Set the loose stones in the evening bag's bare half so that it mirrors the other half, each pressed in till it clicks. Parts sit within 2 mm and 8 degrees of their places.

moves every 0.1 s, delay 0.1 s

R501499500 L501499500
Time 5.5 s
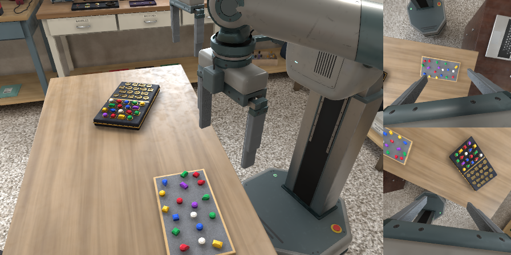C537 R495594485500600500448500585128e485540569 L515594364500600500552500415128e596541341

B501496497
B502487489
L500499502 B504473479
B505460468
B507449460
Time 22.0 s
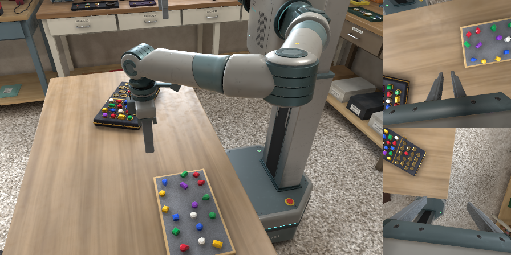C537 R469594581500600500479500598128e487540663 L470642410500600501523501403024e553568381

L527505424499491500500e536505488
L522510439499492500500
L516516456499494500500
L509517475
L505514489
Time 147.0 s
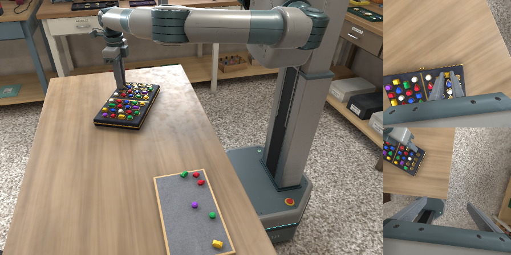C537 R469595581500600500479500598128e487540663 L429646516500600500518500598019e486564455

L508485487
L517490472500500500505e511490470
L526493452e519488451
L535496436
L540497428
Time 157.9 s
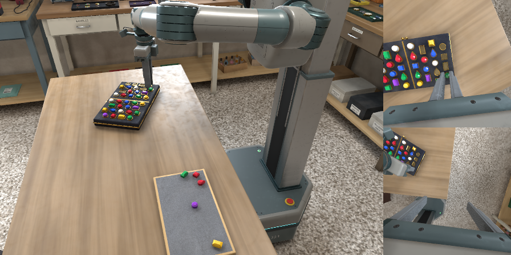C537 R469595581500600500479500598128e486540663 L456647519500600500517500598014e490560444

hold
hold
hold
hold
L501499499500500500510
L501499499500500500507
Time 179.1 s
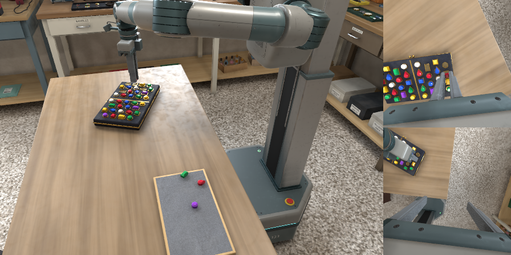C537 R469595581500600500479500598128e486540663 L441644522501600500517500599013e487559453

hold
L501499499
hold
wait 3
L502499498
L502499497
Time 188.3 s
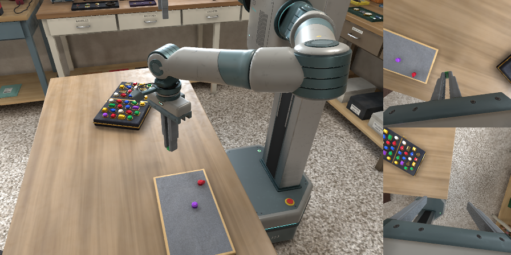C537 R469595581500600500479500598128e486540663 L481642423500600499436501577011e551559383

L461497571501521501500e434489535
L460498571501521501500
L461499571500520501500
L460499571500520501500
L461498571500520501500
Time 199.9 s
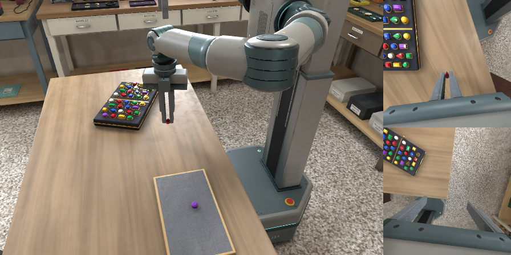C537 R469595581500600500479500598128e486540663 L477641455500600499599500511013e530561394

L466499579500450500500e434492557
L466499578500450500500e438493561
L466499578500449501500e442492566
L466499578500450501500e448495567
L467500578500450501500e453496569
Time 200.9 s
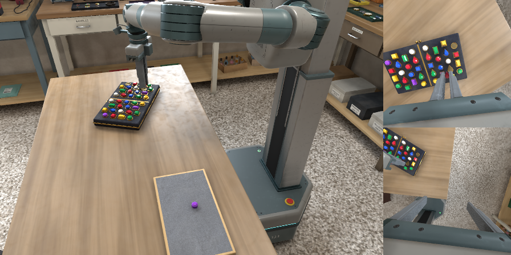C537 R469595581500600500479500598128e487540663 L452642511501600500522500598013e493558439

L499506503
hold
hold
hold
hold
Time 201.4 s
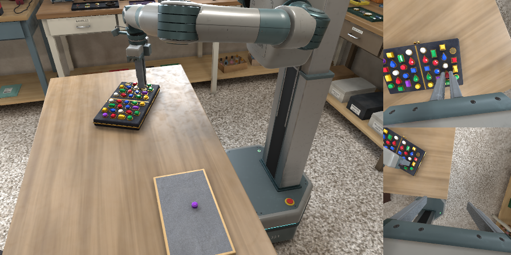C537 R469595581500600500479500598128e487540663 L451644513500600500517500598013e492558441

hold
hold
L502499498
L502499497
hold
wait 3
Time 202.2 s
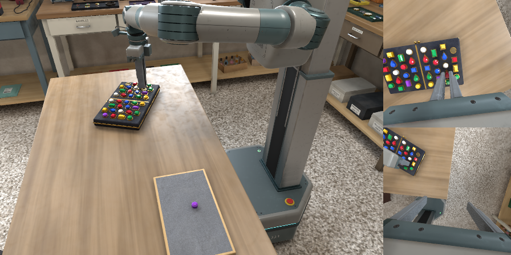C537 R469595581500600500479500598128e487540663 L451644512500600500517500598013e492558440

L502502499
L502505498
L502508498
L501508499
L501508499
L501509500
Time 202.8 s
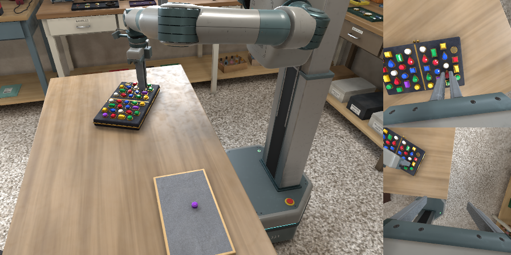C537 R469595581500600500479500598128e487540663 L451647512500600500517500598013e492560440

L501509499
L501512499
hold
L501510499
L501505499
L501500499
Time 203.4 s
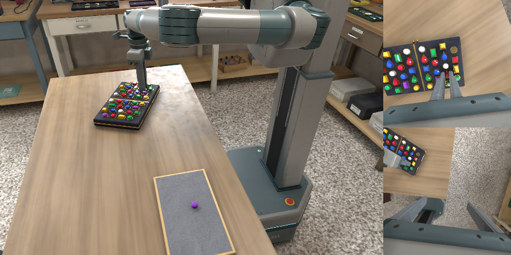C537 R469594581500600500479500598128e486540663 L451648512500600500517500598013e492561440

L501499499
hold
hold
hold
hold
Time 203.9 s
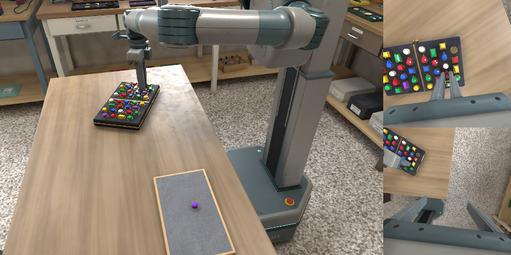C537 R469595581500600500479500598128e487540663 L451648512501600500517500598013e492561440

hold
L501498499500500501510
L501498499500500501507
hold
hold
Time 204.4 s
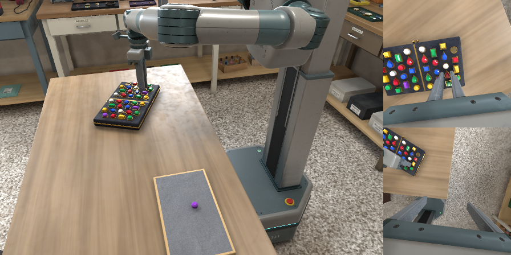C537 R469594581500600500479500598128e487540663 L451647512500600500517500598020e492560440

L501495499
L501488499
L503484495
L506485486
L512490469500500500504
L520495448e525495454
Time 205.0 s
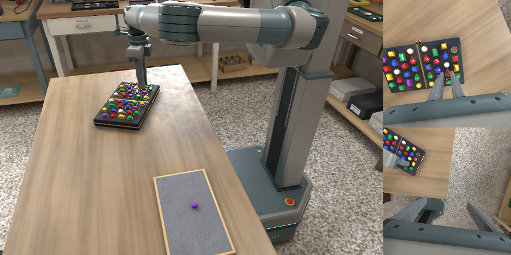C537 R469595581500600500479500598128e487540663 L452643510499600500517500598022e494558436

L526497431e535496441
L529498421e543497435
L530498419
L531499418
L531499419
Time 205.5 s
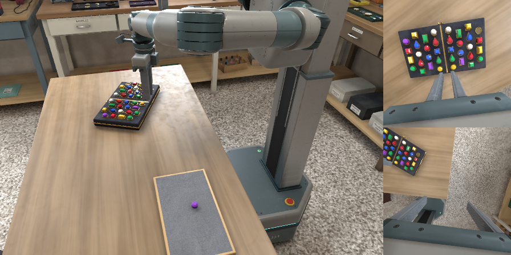C537 R469594581500600500479500598128e487540663 L462642482499600500517500598024e511557411

L531499418
L531499418e562505449
L531499418
L531499419
L530499419
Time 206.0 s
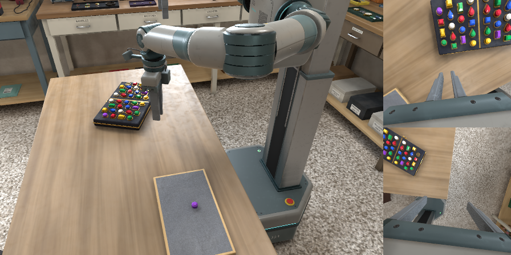C537 R469594581500600500479500598128e487540663 L473642450499600500517500598024e537559390

L530500419
L530500418e563512473
L531500419e561510478
L531499419
L530499419
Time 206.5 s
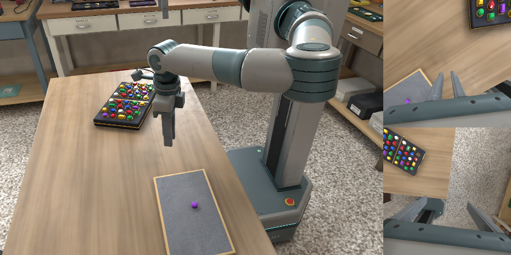C537 R469594581500600500479500598128e486540663 L485642417500600500517500598024e564564378

L530500419
L530501419
L530503420
L527507430
L521513446
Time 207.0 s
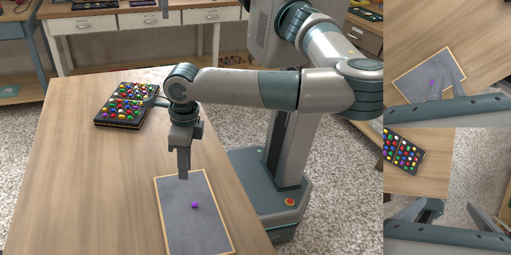C537 R469594581500600500479500598128e486540663 L497643385500600501517499598024e583571375

L514517465
L507516482
L503511493
hold
L501501501
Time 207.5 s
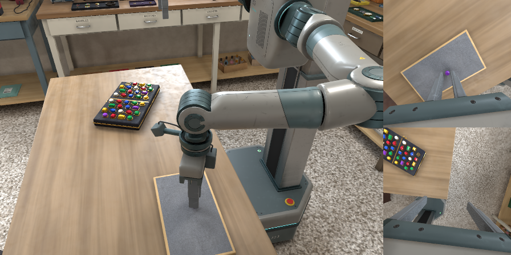C537 R469594581500600500479500598128e486540663 L501649373500600500517500598024e586573375

hold
hold
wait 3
L500498503e496494501
Le495496500
L500498503500500500500
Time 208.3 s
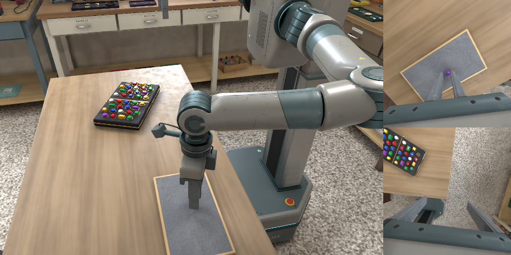C537 R469594581500600500479500598128e486540663 L501649373500600500517500598024e586572375

hold
hold
hold
L500504501
L500510501
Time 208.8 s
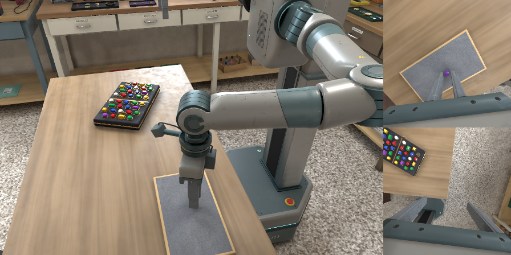C537 R469594581500600500479500598128e486540663 L501649373500600500517500598024e586572375

L500511501
L501508500
hold
L501500501500500500476
hold
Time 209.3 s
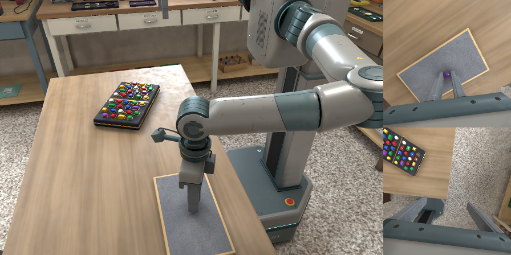C537 R469594581500600500479500598128e486540663 L501653373500600500517500598024e585573375

hold
hold
L500497501
L500490501
L500481502
L497475510
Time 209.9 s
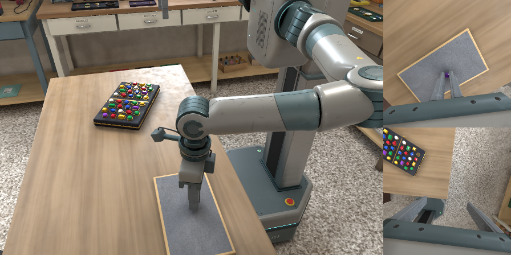C537 R469594581500600500479500598128e486540663 L501651373500600500517500598014e585572375

L492473521
L483477542
L474482560e465486504
L468487574e456483506
L466491580e448483509
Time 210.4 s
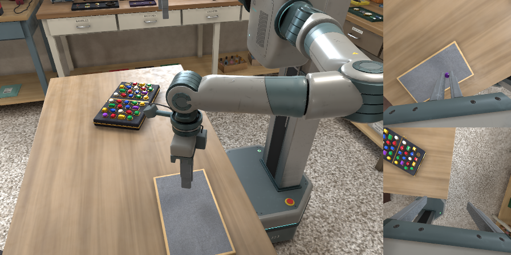C537 R469594581500600500479500598128e486540663 L493643389500600500517500598014e577568375

L466494582e444484512
L466496582e439485516
L466497582e436486520
L465498582e433486525
L466499582e431488530
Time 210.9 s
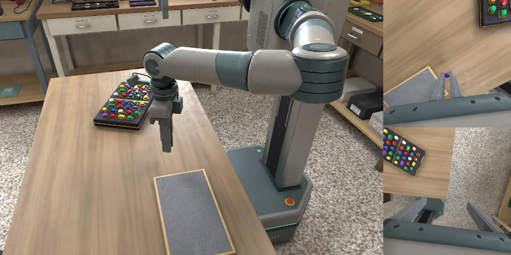C537 R469594581500600500479500598128e486540663 L479641421500600499517500599014e553562382

L465498582e432488534
L466498582
L466499582
L466499582
L465499582e436495553
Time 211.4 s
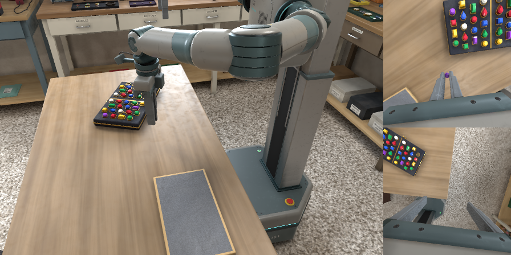C537 R469594581500600500479500598128e486540663 L465641454501600500517500599014e526558397

L465499582e439494558
L465499581
L466499581
L466499581
L466499581
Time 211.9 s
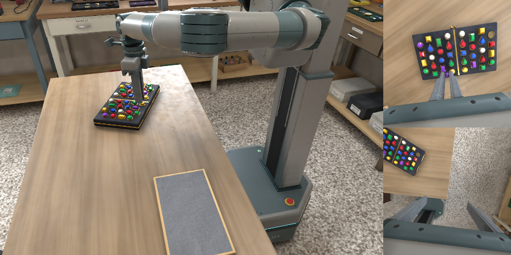C537 R469595581500600500479500598128e487540663 L450641486501600500517500598014e503557422

L466500581
L466500580
L468500576
L474502562
L481504544
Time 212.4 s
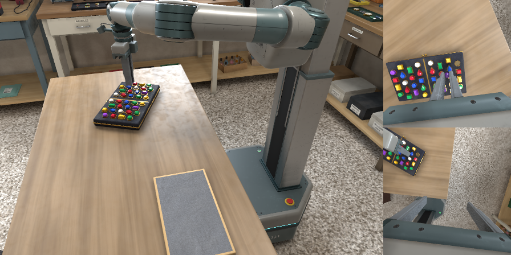C537 R469595581500600500479500598128e487540663 L437642517501600500517500598014e488560451

L489506524
L496507510
L499506502
L501503500
hold
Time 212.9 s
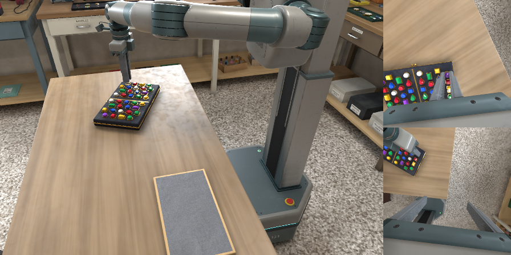C537 R469594581500600500479500598128e486540663 L434644523500600500517500598014e486562457

hold
hold
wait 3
L502499497e500498501
hold
hold
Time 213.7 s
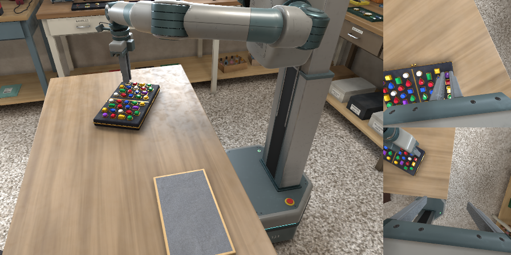C537 R469595581500600500479500598128e487540663 L434644523500600500517500598014e486561457

hold
hold
L501502499
L501505499
L502507499
L502508499
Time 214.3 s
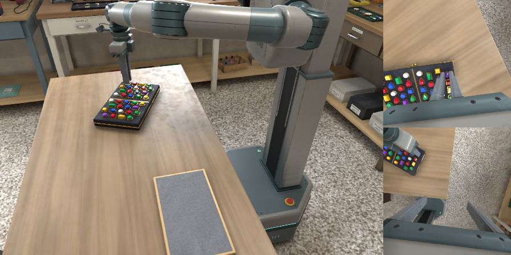C537 R469595581500600500479500598128e487540663 L434646523500600500517500598014e486562457

L502508500
L501509499
L501509499
L501511499
L501512499
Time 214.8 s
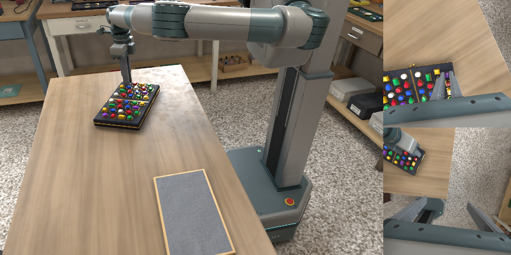C537 R469594581500600500479500598128e486540663 L434647523500600500517500598014e486563457

L501510498
L501505498
L502500498
L502499498
hold
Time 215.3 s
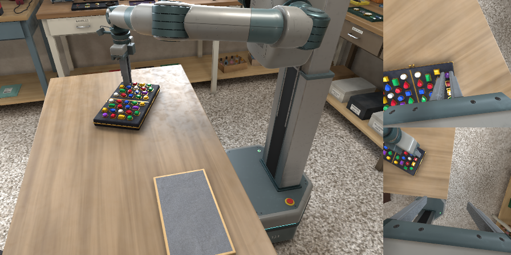C537 R469595581500600500479500598128e486540663 L434648523500600500517500598014e486563457

hold
hold
hold
hold
L501498499500500500510
L501498499500500500507
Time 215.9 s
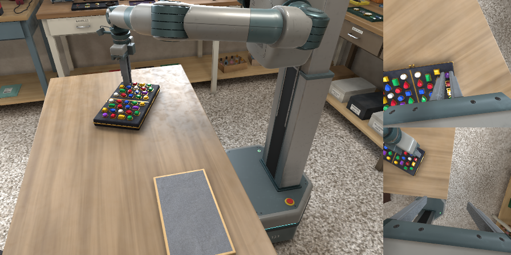C537 R469595581500600500479500598128e487540663 L434648523500600500517500598014e486563457

hold
hold
L502494500
L502486499
L504473500
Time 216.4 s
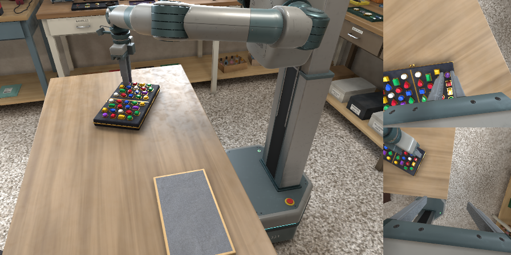C537 R469595581500600500479500598128e487540663 L434647523500600500517500598021e486562457

L507459500
L514448502500500500540
L522440503500500500540
L530441505500500500540
L536447506500500500540
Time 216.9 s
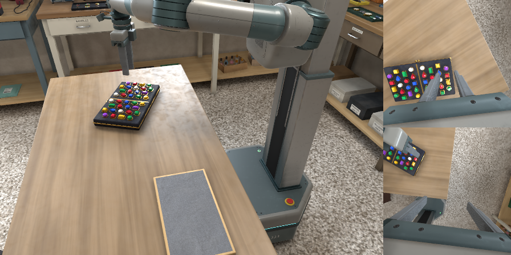C537 R469595581500600500479500598128e487540663 L438629524500600500517500598070e489551454

L537458506500500500540
L533470506500500499529
L524481504
hold
hold
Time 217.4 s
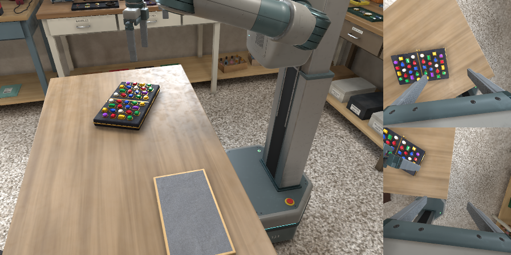C537 R469594581500600500479500598128e487540663 L450615526500600500517500598128e492542452

hold
L502499499
hold
hold
hold
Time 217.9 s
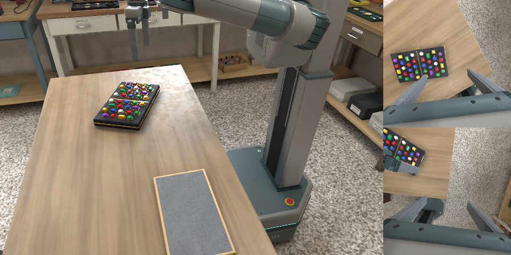C537 R469595581500600500479500598128e486540663 L451615526500600500517500598128e492542452

hold
hold
hold
hold
hold
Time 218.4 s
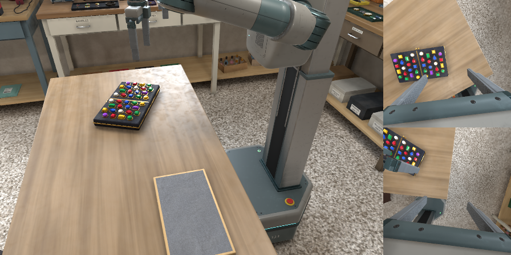C537 R469595581500600500479500598128e487540663 L451615526500600500517500598128e492542452

done
